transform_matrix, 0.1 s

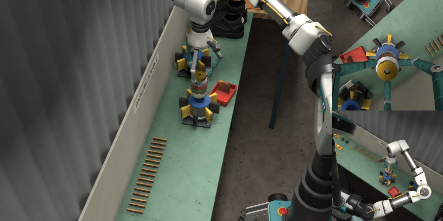R 468 -177 210, 0 0 -100, 98 21 0, 52, tips 0 -32 199, 28 16 200, -28 16 200. Camera 435 956 1195, 10 -69 -71, -99 -10 -4
matrix: -0.211 0.977 0.000 0.468 0.977 0.211 -0.003 -0.177 -0.003 0.000 -1.000 0.210; gripper: 0.052; thumb: 0.000 -0.032 0.199; index: 0.028 0.016 0.200; middle: -0.028 0.016 0.200

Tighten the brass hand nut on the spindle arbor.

matrix: -0.194 0.981 -0.001 0.468 0.981 0.194 -0.002 -0.178 -0.002 -0.001 -1.000 0.209; gripper: 0.033; thumb: 0.000 -0.022 0.200; index: 0.018 0.010 0.200; middle: -0.018 0.010 0.200
